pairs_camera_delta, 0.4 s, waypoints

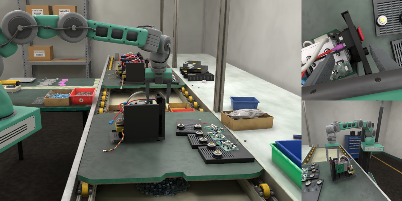R 31 -3 1405, -1 86 51, 100 1 1, 75. Camera 646, 1 -97 -26

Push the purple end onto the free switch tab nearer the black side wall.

position x=+0 y=+0 z=+5 rotation rx=+0.0 ry=+0.1 rz=+0.0 grip=-4
